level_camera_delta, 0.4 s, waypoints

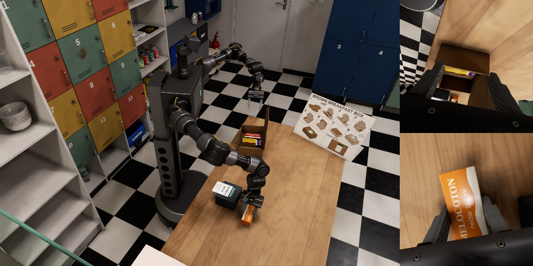R 212 1273 853, -13 95 -28, -90 0 43, 48. L 351 1160 1654, -12 81 -57, 98 0 -19, 70. Base. Camera 1305, -2 64 77, 100 3 0

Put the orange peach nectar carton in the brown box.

R505411532507466501497 L500500501501501499500 B500500500
